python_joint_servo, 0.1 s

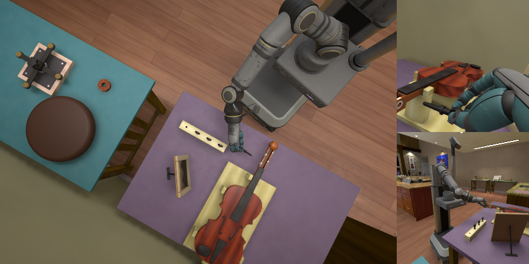R joints 54 41 43 104 68 38 -89, 557 26 129, 11 65 -75, 91 25 35, 0, tips 14 33 104, 17 47 105, 1 45 105. Torso joints 426. Base. Camera 679 -84 1108, -6 -5 -100, -67 74 0
arm.servo_j([0.947, 0.718, 0.756, 1.811, 1.191, 0.666, -1.546])
arm.gripper.move(0.000)
arm.move_thumb(0.014, 0.033, 0.104)
arm.move_index(0.017, 0.047, 0.105)
arm.move_middle(0.001, 0.045, 0.105)
torso.move(0.426)
base.move(0.000, 0.000, 0.000)

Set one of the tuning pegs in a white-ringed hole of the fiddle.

arm.servo_j([0.931, 0.897, 0.797, 1.810, 1.287, 0.638, -1.692])
arm.move_thumb(0.019, 0.066, 0.084)
arm.move_index(0.016, 0.025, 0.092)
arm.move_middle(0.004, 0.034, 0.098)
